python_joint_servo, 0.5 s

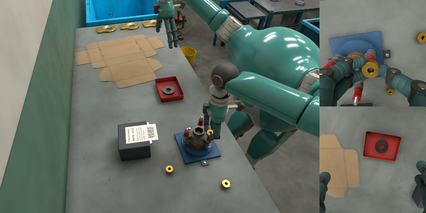R joints 150 87 -85 107 126 -109 -33, 400 -258 272, 0 0 -100, 0 100 0, 126, tips 0 -75 146, 12 74 147, -12 74 147. L joints 135 74 -88 118 -67 87 139, 428 161 122, 1 0 -100, 38 92 1, 17, tips 0 16 145, 12 -18 146, -12 -18 146. Torso joints 386. Base. Camera 778 530 715, -29 -66 -70, -91 42 -1
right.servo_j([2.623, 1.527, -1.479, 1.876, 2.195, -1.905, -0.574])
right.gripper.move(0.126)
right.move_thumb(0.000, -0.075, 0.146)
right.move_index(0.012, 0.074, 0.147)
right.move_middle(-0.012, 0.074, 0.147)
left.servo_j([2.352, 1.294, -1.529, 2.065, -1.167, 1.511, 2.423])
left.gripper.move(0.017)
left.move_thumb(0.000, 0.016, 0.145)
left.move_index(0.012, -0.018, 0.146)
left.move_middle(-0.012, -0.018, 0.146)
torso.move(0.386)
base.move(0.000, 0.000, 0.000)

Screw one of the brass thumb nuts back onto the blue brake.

right.servo_j([2.623, 1.527, -1.479, 1.877, 2.195, -1.905, -0.574])
left.servo_j([2.275, 1.282, -1.429, 2.060, -1.191, 1.559, 1.263])
left.gripper.move(0.002)
left.move_thumb(0.000, -0.002, 0.137)
left.move_index(0.012, -0.004, 0.141)
left.move_middle(-0.012, -0.003, 0.141)
